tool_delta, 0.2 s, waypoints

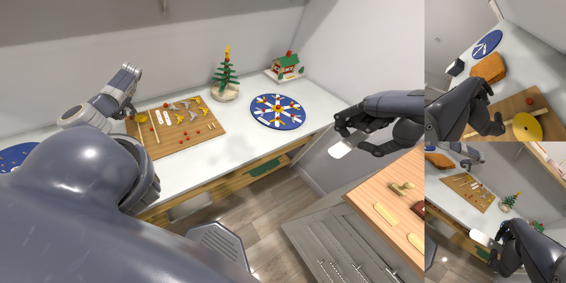R 283 233 173, -1 100 0, -47 0 88, 10, tips 17 29 107, 18 63 109, 6 45 64, -10 42 58, -22 42 53. L -439 507 532, 0 100 0, 82 0 57, 25, tips 16 -19 106, 16 -75 108, 6 -43 74, -10 -40 66, -21 -39 60. Base. Head 32 53. Camera 584, 0 80 60, 100 0 0

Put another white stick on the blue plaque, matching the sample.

R501500500500500501490t501502498i501495498m500500500r501499500l501499501 L499499500500500500501t500500500i500500500m500500499r500500500l501500499 B528481447
